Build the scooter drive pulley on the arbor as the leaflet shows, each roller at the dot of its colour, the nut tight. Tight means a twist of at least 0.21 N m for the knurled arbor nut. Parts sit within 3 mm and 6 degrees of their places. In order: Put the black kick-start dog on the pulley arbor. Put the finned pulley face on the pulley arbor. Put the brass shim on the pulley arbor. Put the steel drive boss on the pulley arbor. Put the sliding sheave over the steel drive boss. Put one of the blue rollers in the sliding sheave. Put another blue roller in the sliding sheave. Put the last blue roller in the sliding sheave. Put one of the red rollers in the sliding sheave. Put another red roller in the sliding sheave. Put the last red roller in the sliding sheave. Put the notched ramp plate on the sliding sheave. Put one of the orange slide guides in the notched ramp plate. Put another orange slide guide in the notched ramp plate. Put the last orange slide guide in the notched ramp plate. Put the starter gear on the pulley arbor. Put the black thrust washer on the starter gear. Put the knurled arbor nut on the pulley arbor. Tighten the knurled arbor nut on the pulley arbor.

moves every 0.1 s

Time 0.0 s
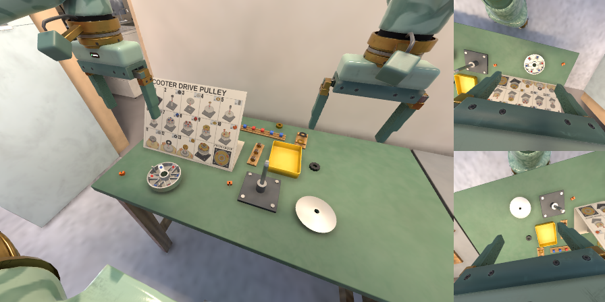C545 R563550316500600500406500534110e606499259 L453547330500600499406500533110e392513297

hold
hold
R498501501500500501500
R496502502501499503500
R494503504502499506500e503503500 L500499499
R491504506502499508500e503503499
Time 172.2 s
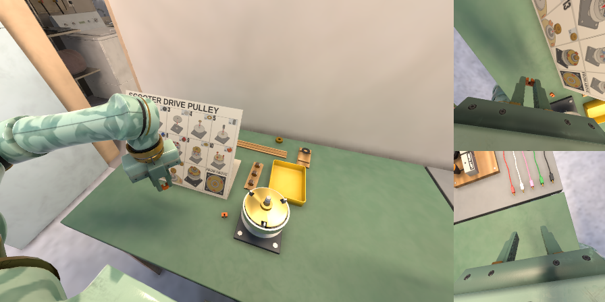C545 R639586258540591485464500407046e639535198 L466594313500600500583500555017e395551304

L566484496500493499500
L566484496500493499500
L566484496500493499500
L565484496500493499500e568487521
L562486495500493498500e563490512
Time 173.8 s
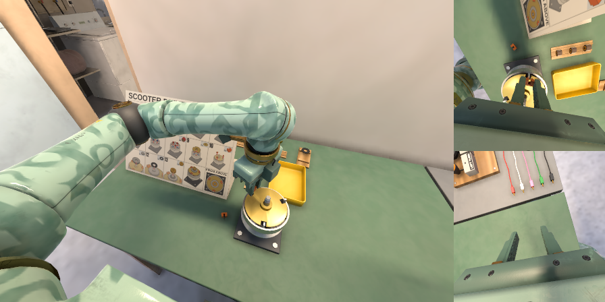C545 R639586258539591485464500407046e639535198 L521594311499600500571500571017e451551325

L498502500500499500500
L499500500
hold
hold
L500500499
L500501499
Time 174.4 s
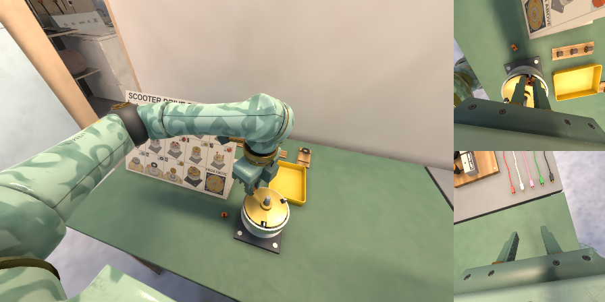C545 R639586258539591485464500407046e639535198 L520594311499600500570500571017e451552325

L500502499
L499503500
L499504500
L499503499
hold
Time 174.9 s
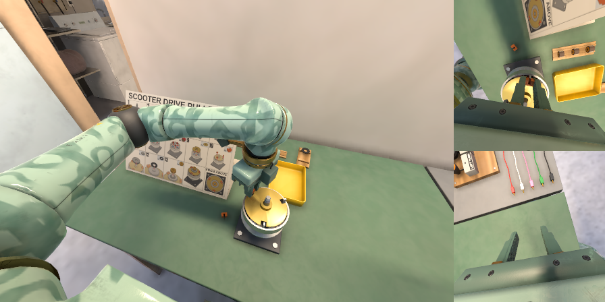C545 R639586258539591485464500407046e639535198 L520596311500600500570500571017e451553325

hold
L500500500
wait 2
L499500500
L499501500
L499502500
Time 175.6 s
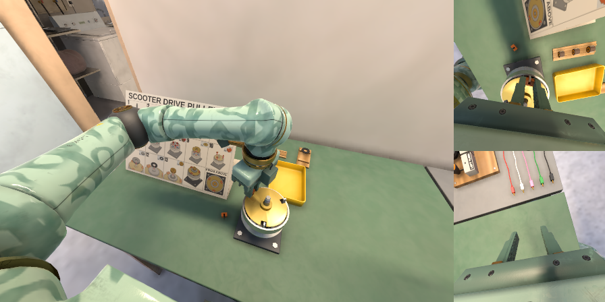C545 R639586258539591485464500407046e639535198 L520597311500600500570500571017e450553325

L500503500
L500503500
L499502500
L499501499
hold
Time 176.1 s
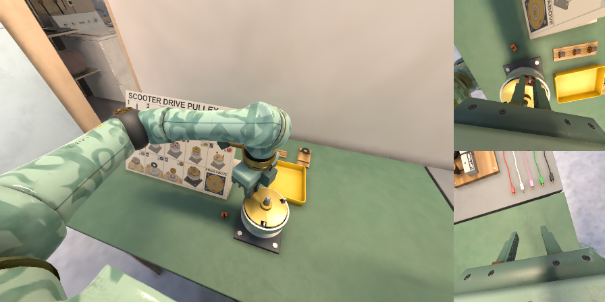C545 R639586258539591485464500407046e639535198 L520598311500600500570500571017e450555325

hold
L500500500
hold
hold
hold
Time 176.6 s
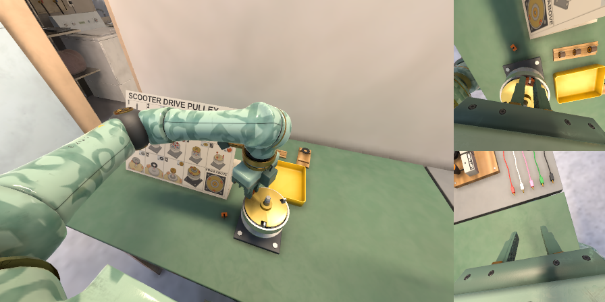C545 R639586258539591485464500407046e639535198 L520598311499600500570500571017e451555325

L500500500500501500500
Le500505499
L500500500500501500500
L500500500500501500500
L500499501500501500500
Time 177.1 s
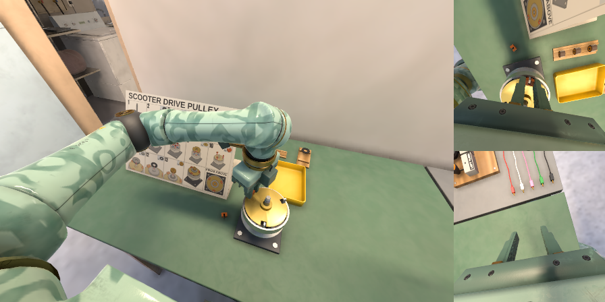C545 R639586258539591485464500407046e639535198 L520598311499600500571500570017e451556324

L500499501500502500500
hold
L500500500500501499500
L501500500
L501500500500501500500
